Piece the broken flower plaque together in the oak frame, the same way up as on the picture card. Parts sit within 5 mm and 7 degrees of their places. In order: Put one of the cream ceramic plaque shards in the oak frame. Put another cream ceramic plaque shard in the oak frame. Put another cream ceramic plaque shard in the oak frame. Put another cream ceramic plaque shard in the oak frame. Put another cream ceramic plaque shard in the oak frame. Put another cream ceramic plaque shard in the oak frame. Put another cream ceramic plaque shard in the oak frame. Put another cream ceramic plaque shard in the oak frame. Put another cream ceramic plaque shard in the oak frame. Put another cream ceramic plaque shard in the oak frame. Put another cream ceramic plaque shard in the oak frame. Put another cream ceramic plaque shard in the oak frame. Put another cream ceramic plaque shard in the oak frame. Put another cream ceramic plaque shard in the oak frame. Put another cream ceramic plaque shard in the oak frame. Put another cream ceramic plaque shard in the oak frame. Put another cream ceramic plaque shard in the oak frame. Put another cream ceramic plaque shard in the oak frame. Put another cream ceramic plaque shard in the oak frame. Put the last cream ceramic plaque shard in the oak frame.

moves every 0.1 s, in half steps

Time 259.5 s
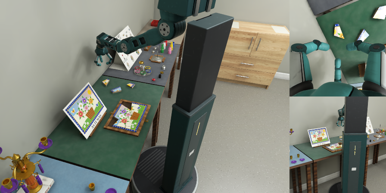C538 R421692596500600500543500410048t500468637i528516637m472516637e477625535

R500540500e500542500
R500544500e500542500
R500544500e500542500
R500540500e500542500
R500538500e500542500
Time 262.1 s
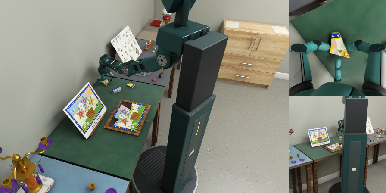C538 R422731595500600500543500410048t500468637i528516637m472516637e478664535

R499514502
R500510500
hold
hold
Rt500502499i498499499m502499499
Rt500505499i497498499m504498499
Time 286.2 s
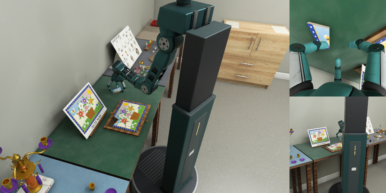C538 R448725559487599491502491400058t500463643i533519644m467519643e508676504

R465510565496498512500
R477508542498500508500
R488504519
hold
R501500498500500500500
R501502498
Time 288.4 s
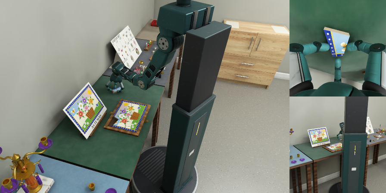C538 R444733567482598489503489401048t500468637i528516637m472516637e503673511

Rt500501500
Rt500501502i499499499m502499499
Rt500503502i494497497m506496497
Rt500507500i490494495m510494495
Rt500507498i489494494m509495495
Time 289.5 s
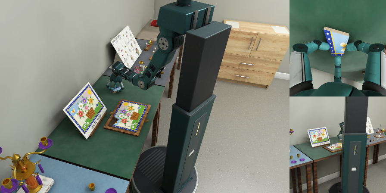C538 R444731567483598489503489401037t500468640i527515636m485509631e503673511

R499454484500496500500
R502462461500492500500t500509496i490494495
R506474422502484501500
R508482387502478501500
R509488366500474500500
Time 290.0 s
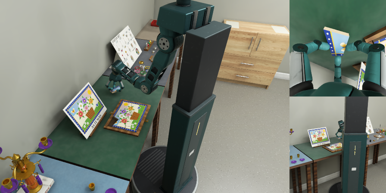C538 R445723552483598489513491401037t500468640i527515636m485509631e509677503

R508490360500474500500
R509496359500472500500
R509498359499472502500
R509500359499472502500
R508504356499472502500t500510495i490494496
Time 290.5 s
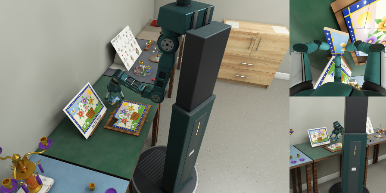C538 R447722517485598486536492407037t500468640i527515636m485509631e523681489

R508508356498472499500
R508510360498472499500
R507512371497476501500
R505514388499480502500
R502512420499484502500
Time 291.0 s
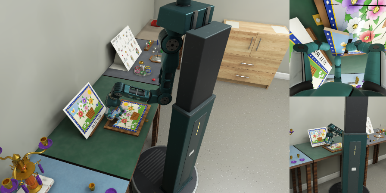C538 R449724483488598484555493417037t500469639i527516638m485509631e529681486

R500508451498490499500
R500504478
R500502491
hold
hold
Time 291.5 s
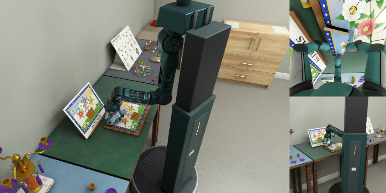C538 R450725476490598483559492419037t500469639i527516638m485509631e529681486

R499502502498500499500
R496506503496502498500
R496512503496502498500
R499514502
R503512499500498500500
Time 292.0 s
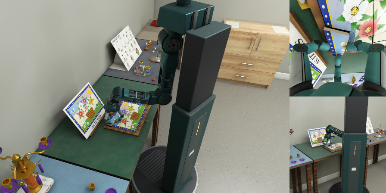C538 R449728477490598481558490419037t500469639i527516638m485509631e529681486

R504508500500496500500
R504506500500496500500
R504504502
R502502501
Rt500507496i492495496
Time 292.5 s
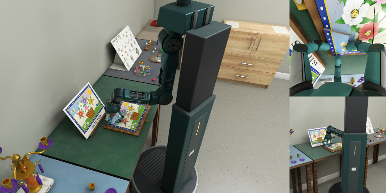C538 R450729477491598480560490420037t500469639i527516638m485509631e530681486

Rt500502499i497498499
R500498500t500499501i500500501
R500496500t500498502i501501502m499501500
Rt500498502i502501503m498501500
R500498500t500497502i503502503m491505502
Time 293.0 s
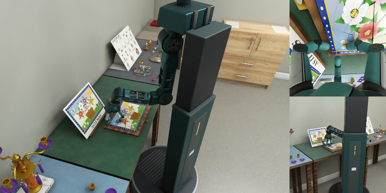C538 R450729477491598480560490420039t500467641i528516640m484509631e530681486

Rt500499499i501501501m488507508
Ri501500499m489506507
hold
Rm497502502
hold
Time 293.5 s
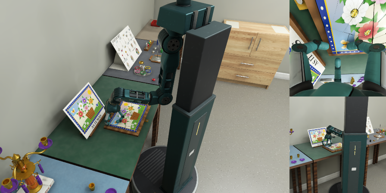C538 R450729477491598480560490420051t500466640i530517639m472516639e530681486

R500498500t500499500m498501501
R500494500
R502488501t500498501i502501503m497502503
R507480508503500499500t500493509i506504510m494504510
R516472517504500497500t500489512i511506513m489506513
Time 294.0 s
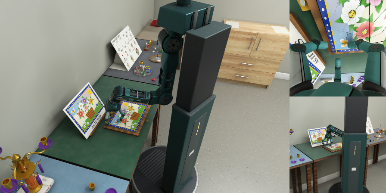C538 R451726478491598482560490420062t500461645i534520646m466520646e530681486

R534460535506500496500t500488509i511507509m488507509
R551450550509500496500t500492504
R562442560512500495500i504502501m496502501
R564442564513500493500
R565446566514500494500t500498500
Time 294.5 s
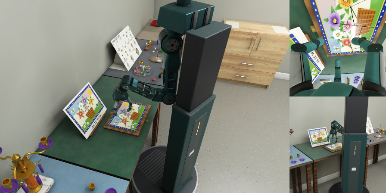C538 R465712492495599490559495420084t500451652i544525653m456525652e537681487

R563450566514500494500
R561456562513500493500
R553464554510500494500
R538476539509500496500
R523488525506500496500
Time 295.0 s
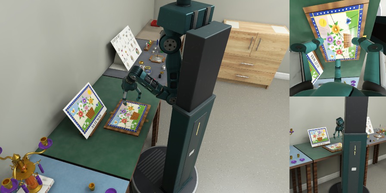C538 R478703505499600499559500419085t500449652i544525653m456526652e544680485

R510496512
hold
R500500500
hold
hold
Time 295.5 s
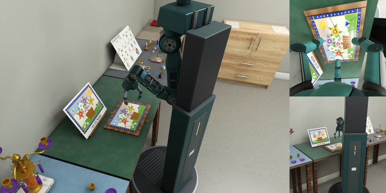C538 R479703506500600500559500419085t500449652i544525653m456526652e545680485

hold
hold
hold
hold
hold
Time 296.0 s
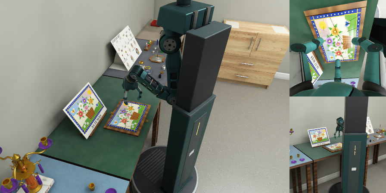C538 R479703506500600500559500419085t500449652i544525653m456526652e545680485

done
